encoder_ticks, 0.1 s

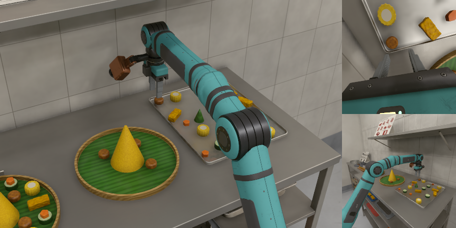R joints -4 30 61 0 89 -91, 950 65 74, -1 0 -100, -100 -9 1, 48. Base. Camera -423 566 1023, 75 -31 -58, -37 -93 2
2001,2394,2740,2051,3059,1015,48,0,0,2048

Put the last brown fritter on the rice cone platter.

2015,2414,2725,2048,3052,1001,48,0,0,2048
